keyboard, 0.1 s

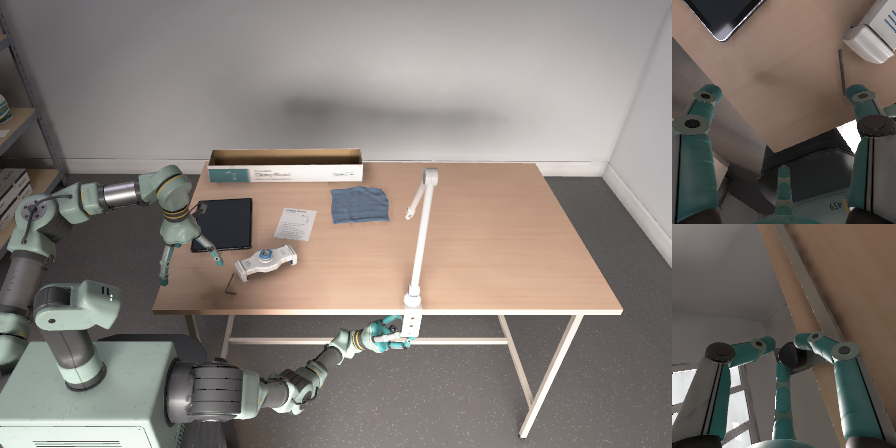R 213 1087 907, 71 -64 -31, -58 -77 25, 29, tips 0 -20 145, 21 10 146, -22 11 146. L -370 897 967, 0 100 0, 100 0 1, 142, tips 0 82 147, 71 -41 147, -71 -41 147. Camera 1712, 1 62 78, 100 -1 0

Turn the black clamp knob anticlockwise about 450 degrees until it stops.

R> r1 k1 q4 l1 x29 thumb 0 1 -1 index -2 -1 -1 middle 2 0 -1
